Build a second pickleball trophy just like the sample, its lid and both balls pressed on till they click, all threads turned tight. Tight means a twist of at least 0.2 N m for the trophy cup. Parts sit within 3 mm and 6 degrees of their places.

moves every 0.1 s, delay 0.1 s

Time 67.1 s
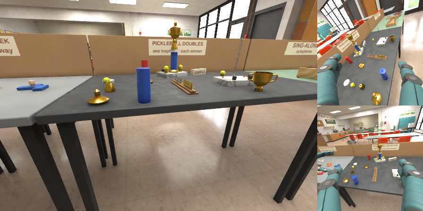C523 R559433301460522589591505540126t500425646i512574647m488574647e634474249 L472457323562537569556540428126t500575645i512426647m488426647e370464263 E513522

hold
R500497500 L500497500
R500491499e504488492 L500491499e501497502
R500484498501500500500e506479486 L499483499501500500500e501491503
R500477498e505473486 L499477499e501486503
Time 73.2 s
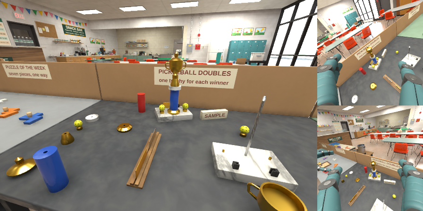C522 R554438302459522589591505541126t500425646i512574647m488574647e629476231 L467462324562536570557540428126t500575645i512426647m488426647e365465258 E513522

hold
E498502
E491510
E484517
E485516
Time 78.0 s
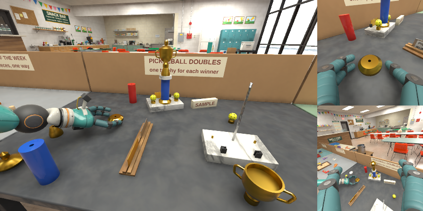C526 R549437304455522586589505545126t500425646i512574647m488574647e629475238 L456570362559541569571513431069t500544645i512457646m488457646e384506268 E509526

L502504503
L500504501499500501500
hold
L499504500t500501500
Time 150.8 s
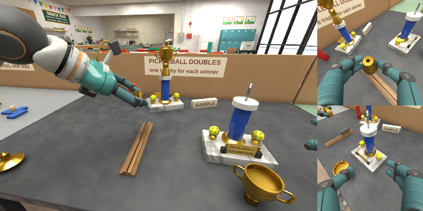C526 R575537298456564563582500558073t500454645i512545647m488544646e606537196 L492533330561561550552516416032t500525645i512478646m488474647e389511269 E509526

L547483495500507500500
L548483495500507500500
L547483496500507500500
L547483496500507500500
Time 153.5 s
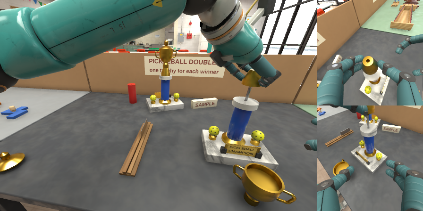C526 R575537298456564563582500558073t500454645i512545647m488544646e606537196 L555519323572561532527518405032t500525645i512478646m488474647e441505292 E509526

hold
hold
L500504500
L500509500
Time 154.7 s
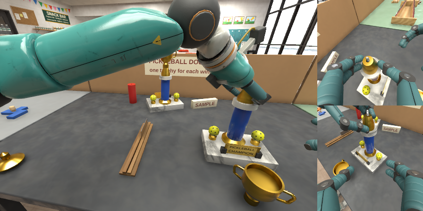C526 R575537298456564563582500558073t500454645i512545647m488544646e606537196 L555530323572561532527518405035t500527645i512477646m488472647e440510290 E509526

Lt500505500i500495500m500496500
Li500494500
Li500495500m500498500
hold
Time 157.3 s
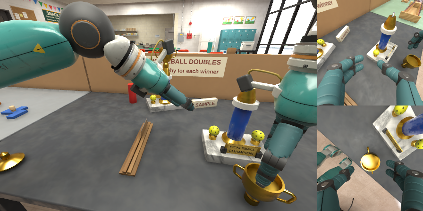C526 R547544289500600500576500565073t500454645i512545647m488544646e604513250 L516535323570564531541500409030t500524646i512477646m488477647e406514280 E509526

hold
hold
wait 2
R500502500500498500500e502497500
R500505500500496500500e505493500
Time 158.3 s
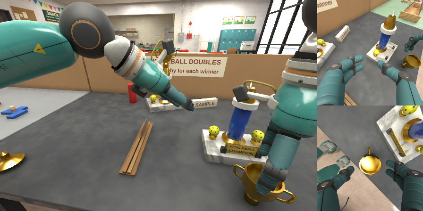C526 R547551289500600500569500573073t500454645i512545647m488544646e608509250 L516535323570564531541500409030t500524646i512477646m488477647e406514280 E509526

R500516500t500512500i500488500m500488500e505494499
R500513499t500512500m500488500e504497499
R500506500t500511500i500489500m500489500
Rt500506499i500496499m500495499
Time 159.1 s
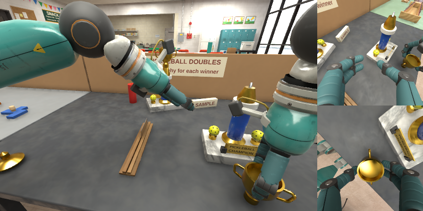C526 R547555289500600500569500573050t500467645i512534646m488534646e610507250 L516535323570564531541500409030t500524646i512477646m488477647e406514280 E509526

R500499500
R500492500
R500482502500499500500e504484507
R502469508500496500500e506468514
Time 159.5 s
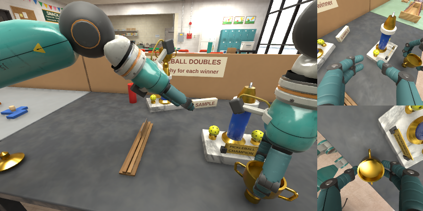C526 R547551290500600500568500573050t500467645i512533646m488534646e611504251 L516535323570564531541500409030t500524646i512477646m488477647e406514280 E509526

R503459514500492500500e506457517
R504455520500489500500e502460517
R506454524499486500500e499460516
R506456525499485500500e498461514
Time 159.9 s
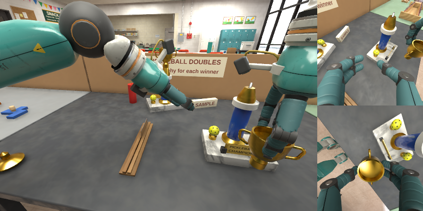C526 R549533298500600500555500583050t500467645i512533646m488534646e612486259 L516535323570564531541500409030t500524646i512477646m488477647e406514280 E509526

R506455527500485500500e496458512
R506455526500485501500e494461511
R506455526500486500500e493462509
R506457526500486500500e490465509
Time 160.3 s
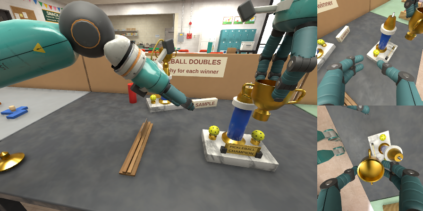C526 R552513309500600500535500594050t500467645i512533646m488534646e609469263 L516535323570564531541500409030t500524646i512477646m488477647e406514280 E509526

R505460526500487500500e488466507
R506474526500490500500e488474507
R506488525501494500500e489487507
R505499521e490498507
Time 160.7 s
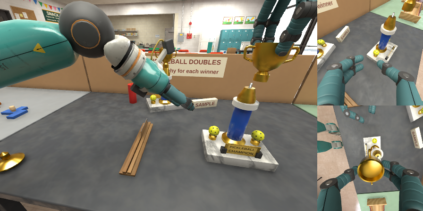C526 R554501320500600500521501598050t500467645i512533646m488534646e604458267 L516535323570564531541500409030t500524646i512477646m488477647e406514280 E509526

R504501516e493500505
R502502508
hold
R500499500
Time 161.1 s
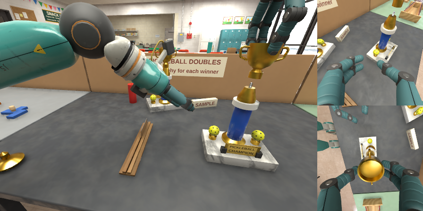C526 R555501325500600500520500598050t500467645i512533646m488534646e602458268 L516535323570564531541500409030t500524646i512477646m488477647e406514280 E509526

hold
hold
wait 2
R498504500500500499500
R497508500501500497500
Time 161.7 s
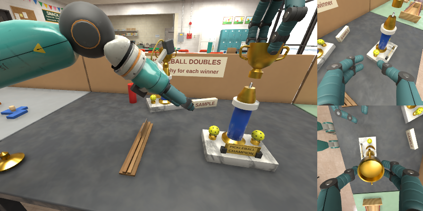C526 R555502325501600500520499598050t500467645i512533646m488534646e602458268 L516535323570564531541500409030t500524646i512477646m488477647e406514280 E509526

R498510500
R499508500
R500507500
R500506500
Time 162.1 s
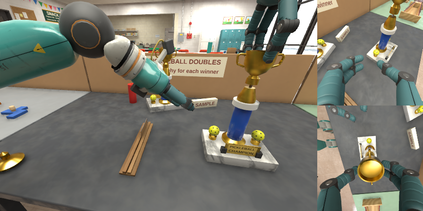C526 R554506325503600501520498598050t500467645i512533646m488534646e602460269 L516535323570564531541500409030t500524646i512477646m488477647e406514280 E509526

R500504500
hold
hold
R500502500500523500500
R500501500501546500500
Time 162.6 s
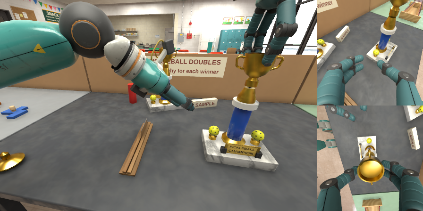C526 R554506325503600501533498594050t500467645i512533646m488534646e602460269 L516535323570564531541500409030t500524646i512477646m488477647e406514280 E509526

R500502500502554500500
R500502500502551500500t500518496i500486497m500484497e500497500
R500502500501532500500t500506499i500495499m500495499
R500502500500512500500t500499500i500501500m500501500
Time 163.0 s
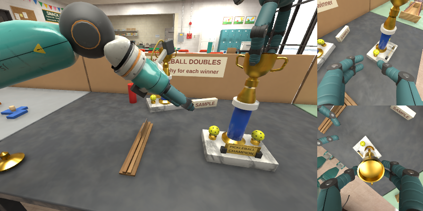C526 R554506325503600501583497556050t500467645i512533646m488534646e602460269 L516535323570564531541500409030t500524646i512477646m488477647e406514280 E509526

Rt500498500i500502500m500502500
Rt500497500i500503500m500503500
Rt500496500i500504500m500504500
Rt500487500i500512500m500512500
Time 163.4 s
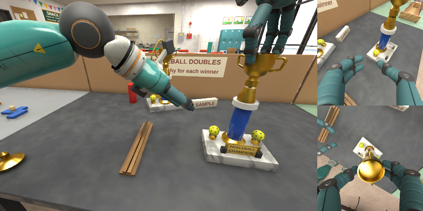C526 R554507325503600501586497551055t500464645i512536646m488537646e602460269 L516535323570564531541500409030t500524646i512477646m488477647e406514280 E509526

Rt500486500i500513500m500513500
hold
Rt500494500
hold
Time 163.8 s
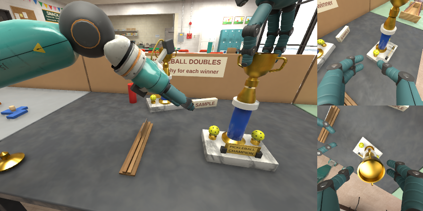C526 R554507325503600501586497551082t500450645i512549647m488549647e602460269 L516535323570564531541500409030t500524646i512477646m488477647e406514280 E509526

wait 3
R500500502500499500500
R499499514500496500500
R498499527500493500500
R502500535500492500500
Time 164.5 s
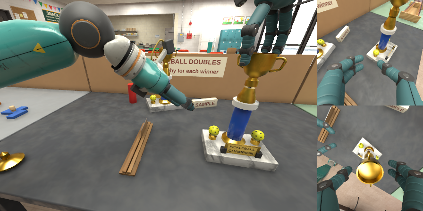C526 R554506329503600501584497555083t500449645i512549646m488550646e597460272 L516535323570564531541500409030t500524646i512477646m488477647e406514280 E509526

R510500537500492500500
R521500530500492500500
R529500520500492500500
R533500507500492499500
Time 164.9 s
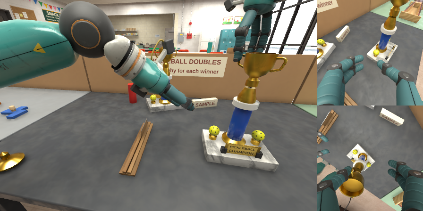C526 R560506343502600500576498565085t500448645i512549646m488550646e590460275 L516535323570564531541500409030t500524646i512477646m488477647e406514280 E509526

R534500495501492499500t500502501
R528500482501492500500
R518501473500492500500e534498479
R504500467499492500500
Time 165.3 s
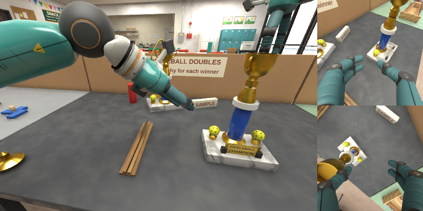C526 R573506339503600502568497573083t500449646i512549646m488550646e602460269 L516535323570564531541500409030t500524646i512477646m488477647e406514280 E509526

R491500466499492500500
R478500472499492500500
R468501480499492500500
R461501493499492500500
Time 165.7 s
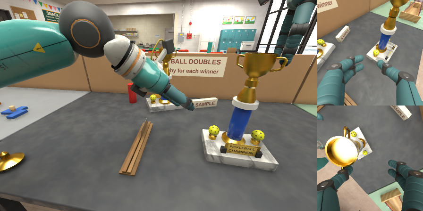C526 R567506326503600501558497581082t500451646i512549646m488550646e607460265 L516535323570564531541500409030t500524646i512477646m488477647e406514280 E509526

R460500507499492500500t500498499
R465500520500492500500
R473500529500492501500t500497499
R486500535500492501500t500498500
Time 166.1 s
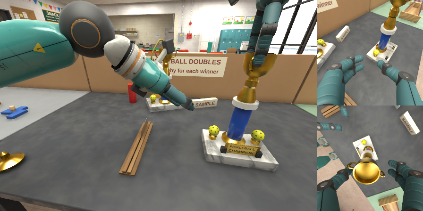C526 R551506331503600501547497588083t500449645i512549646m488550646e594460274 L516535323570564531541500409030t500524646i512477646m488477647e406514280 E509526

R499500538500492500500
R512500535500492500500
R523500527500492500500
R531501514501492500500t500502500
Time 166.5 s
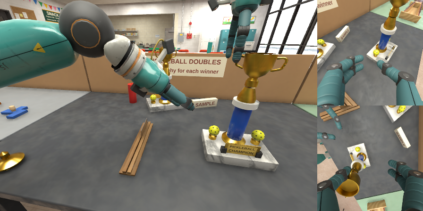C526 R553506346503600500536499593086t500446645i512549646m488550646e582460279 L516535323570564531541500409030t500524646i512477646m488477647e406514280 E509526

R533501502501492499500t500503500e517497493
R532500488500492499500e530497487
R524500476500492500500t500503500e538500482
R512500468500492500500
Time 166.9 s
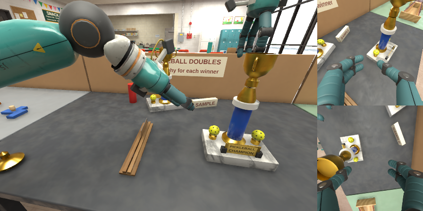C526 R567507343503600501523498597083t500449645i512549646m488550646e594459273 L516535323570564531541500409030t500524646i512477646m488477647e406514280 E509526

R499500464499492500500
R485501466499492500500
R473500473499492500500
R464500484499492500500t500498501
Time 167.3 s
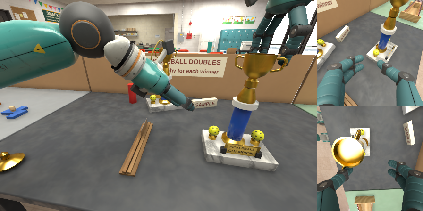C526 R562507329503600501511498599082t500451645i512549646m488550646e603460268 L516535323570564531541500409030t500524646i512477646m488477647e406514280 E509526

R459500496499492501500
R460500510499492501500
R466500521500492500500t500498500e465496519
R477501530500492500500
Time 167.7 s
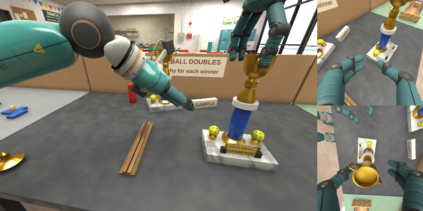C526 R547507330503600501500499600084t500449646i512549646m488550646e591460275 L516535323570564531541500409030t500524646i512477646m488477647e406514280 E509526

R490500536500492500500
R504501535500492500500t500501500
R516500531501492500500
R526500520501492500500t500503500
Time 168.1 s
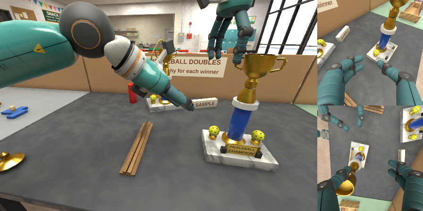C526 R546507346503600501486500599086t500447646i512549646m488550646e578460280 L516535323570564531541500409030t500524646i512477646m488477647e406514280 E509526

R532500508500492500500
R534501494500492500500
R529501481500492500500t500502499
R520500471500492500500e543499481
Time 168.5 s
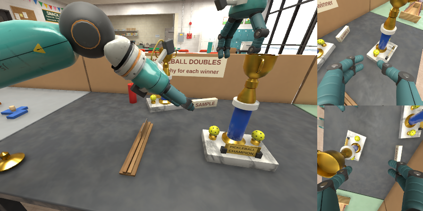C526 R558507346503600501475500597083t500450646i512549646m488550646e588460276 L516535323570564531541500409030t500524646i512477646m488477647e406514280 E509526

R508500464500492500500
R493500462499492500500
R480500465499492500500t500497500
R469500475499491500500
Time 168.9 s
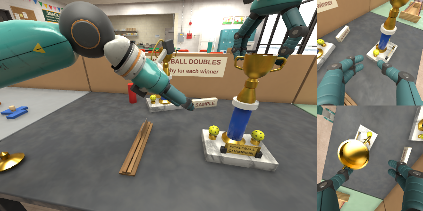C526 R558507331503600502463500593081t500452645i512549646m488550646e600460269 L516535323570564531541500409030t500524646i512477646m488477647e406514280 E509526

R462500486499492500500t500497500
R460500500499492500500t500497500
R462500512499492500500t500498501
R471500524500492500500
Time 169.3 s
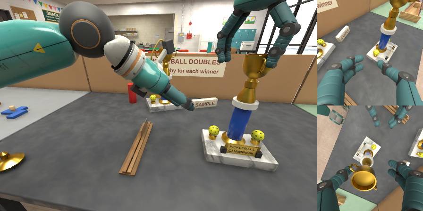C526 R543507327503600501452501588085t500448645i512549646m488550646e591461275 L516535323570564531541500409030t500524646i512477646m488477647e406514280 E509526

R482500531500492500500
R496501534500492500500t500502500
R509501533500492500500t500503500
R521500525500492500500t500504500
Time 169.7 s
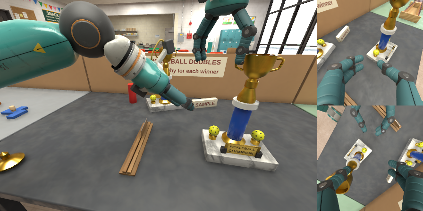C526 R537507340503600500441502581086t500446646i512549646m488550646e577460280 L516535323570564531541500409030t500524646i512477646m488477647e406514280 E509526

R530500515501492500500e506496498
R534500501501492500500t500503500e524497492
R533500488500492500500e534500488
R526501475500492500500
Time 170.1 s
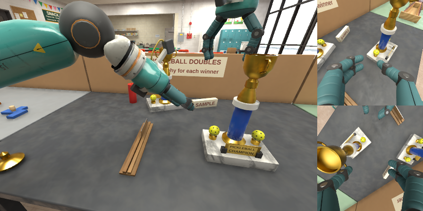C526 R550507344503600501432501573082t500451646i512549646m488550646e585459277 L516535323570564531541500409030t500524646i512477646m488477647e406514280 E509526

R517500465500492500500t500499500
R503500461499492500500t500498500
R490500462499492500500t500497500
R477500468499492500500t500497500
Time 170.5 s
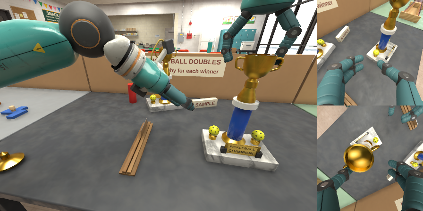C526 R554507328503600502422501563082t500451646i512549646m488550646e600460270 L516535323570564531541500409030t500524646i512477646m488477647e406514280 E509526

R469500476499492500500t500497500
R468500488499492500500e487498507
R474500497499493500500t500499500e485497509
R484500500499495501500
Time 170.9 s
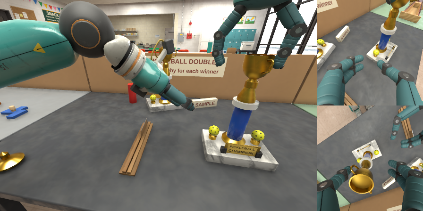C526 R542507321503600502416502554085t500448646i512549646m488550646e596460272 L516535323570564531541500409030t500524646i512477646m488477647e406514280 E509526

hold
Rt500501500
hold
R503500500t500502499
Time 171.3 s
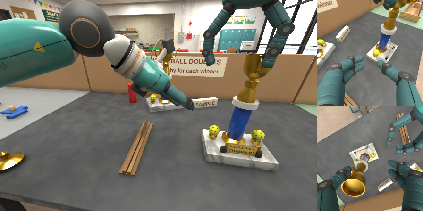C526 R540507321503600501414502551085t500447646i512549646m488550646e595460273 L516535323570564531541500409030t500524646i512477646m488477647e406514280 E509526

R515500499
R528501498t500502500
R533501506
R530502515t500500501
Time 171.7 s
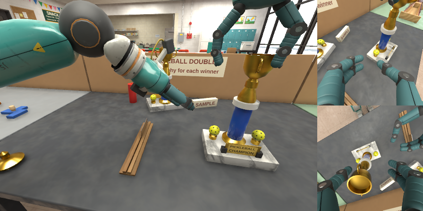C526 R548507321502600501414502552083t500449645i512549646m488550646e601460269 L516535323570564531541500409030t500524646i512477646m488477647e406514280 E509526

R518501513
R506500505
hold
Rt500504500i500495500m500495500
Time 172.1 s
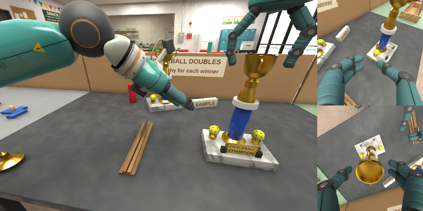C526 R554508325502600501414502552084t500449646i512549646m488550646e602461269 L516535323570564531541500409030t500524646i512477646m488477647e406514280 E509526

Rt500512500i500488500m500488500
Ri500488500m500488500
Ri500488500m500488500
Rt500505499i500489500m500489500
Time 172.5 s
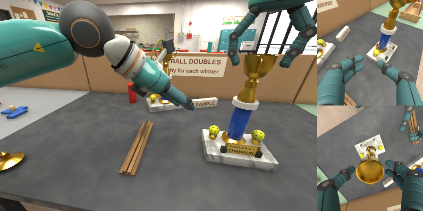C526 R554508325503600501414502552061t500460646i512538646m488539646e602461269 L516535323570564531541500409030t500524646i512477646m488477647e406514280 E509526

Rt500509500i500495500m500495500
Rt500504500i500495500m500495500
Rt500501500i500501500m500500501
Rt500508498i500492499m500492499
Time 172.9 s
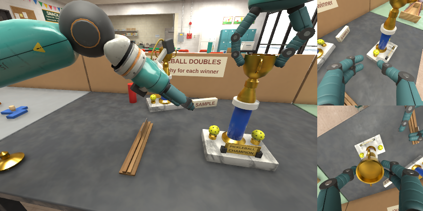C526 R554508325503600501414502552051t500464645i512532647m488532647e602461269 L516535323570564531541500409030t500524646i512477646m488477647e406514280 E509526

Rt500520495i500484496m500484496
R500501500500503500500t500528492i500477494m500478494
R500500500501516500500i500479494
R500500500501530500500t500528491i500478494m500478494
R500500500501542500500e499497499
